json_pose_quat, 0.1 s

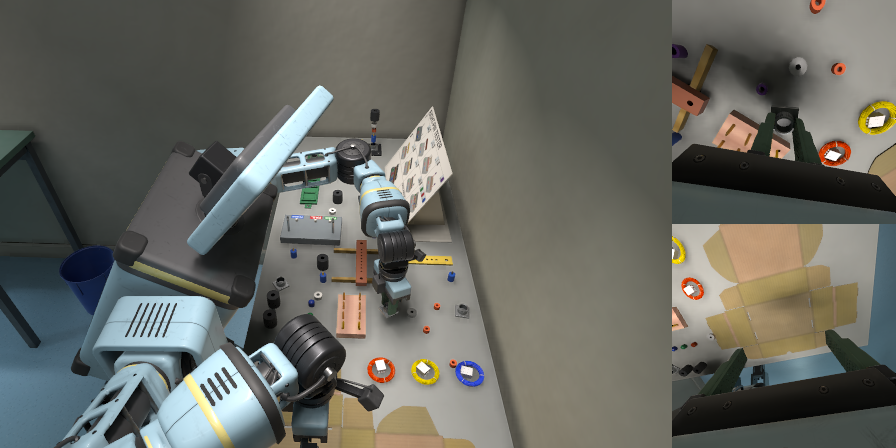R 341 -364 278, 0 0 -100, 0 -100 0, 110. L 492 58 66, 0 0 -100, 39 -92 0, 25. Base. Camera 388 -695 983, -3 76 -65, 100 4 0
{"right": {"position": [0.341, -0.364, 0.278], "rotation": [0.000, 1.000, 0.000, 0.001], "gripper": 0.110}, "left": {"position": [0.492, 0.058, 0.066], "rotation": [0.000, 0.980, 0.200, 0.000], "gripper": 0.025}, "base": [0.000, 0.000, 0.000]}

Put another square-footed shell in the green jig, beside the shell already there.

{"left": {"position": [0.484, 0.092, 0.080], "rotation": [0.000, 0.982, 0.187, 0.000], "gripper": 0.021}}
